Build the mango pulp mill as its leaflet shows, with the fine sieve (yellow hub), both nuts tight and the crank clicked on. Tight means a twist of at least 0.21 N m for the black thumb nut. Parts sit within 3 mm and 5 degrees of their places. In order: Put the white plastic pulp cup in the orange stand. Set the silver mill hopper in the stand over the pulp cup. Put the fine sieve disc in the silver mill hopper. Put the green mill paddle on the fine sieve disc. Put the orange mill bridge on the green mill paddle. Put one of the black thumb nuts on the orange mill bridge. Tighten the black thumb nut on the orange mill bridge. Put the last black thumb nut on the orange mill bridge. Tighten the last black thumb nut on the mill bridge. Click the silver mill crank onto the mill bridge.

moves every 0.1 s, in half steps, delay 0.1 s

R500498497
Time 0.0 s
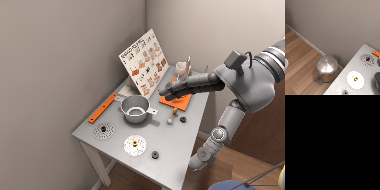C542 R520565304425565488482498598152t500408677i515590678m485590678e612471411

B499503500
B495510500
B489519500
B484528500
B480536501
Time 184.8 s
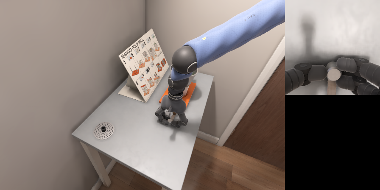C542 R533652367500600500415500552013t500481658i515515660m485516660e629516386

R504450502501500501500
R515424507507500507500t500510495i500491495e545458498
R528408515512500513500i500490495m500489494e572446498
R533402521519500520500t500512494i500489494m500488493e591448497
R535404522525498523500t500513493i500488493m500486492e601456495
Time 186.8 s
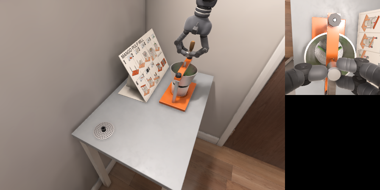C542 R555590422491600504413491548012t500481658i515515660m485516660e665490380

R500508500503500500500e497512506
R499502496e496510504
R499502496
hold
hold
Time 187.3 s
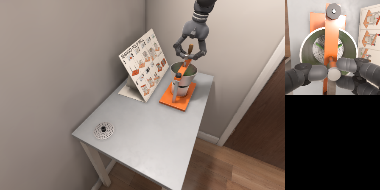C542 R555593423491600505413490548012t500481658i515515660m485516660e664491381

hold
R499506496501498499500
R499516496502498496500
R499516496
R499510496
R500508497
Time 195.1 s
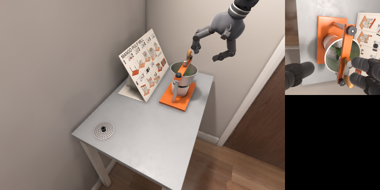C542 R568576401482594529414470542060t500458668i515541669m485541669e691483373

done
